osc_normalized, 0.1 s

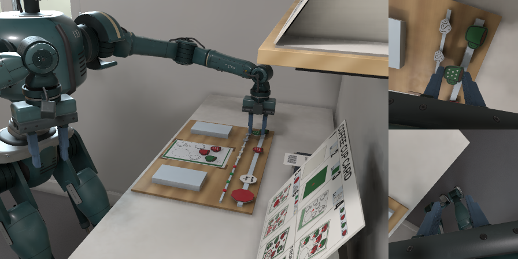R 350 -240 220, -1 0 -100, -34 -94 1, 45. L 498 518 49, 1 0 -100, 96 29 1, 34. Base. Camera 952 -687 588, -47 79 -39, 85 52 3

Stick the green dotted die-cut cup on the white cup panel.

[0.000, 0.000, 0.000, 0.000, 0.000, 0.000, 0.18, -0.082, -0.098, 0.009, -0.004, 0.002, 0.030, 0.46, 0.000, 0.000, 0.000]
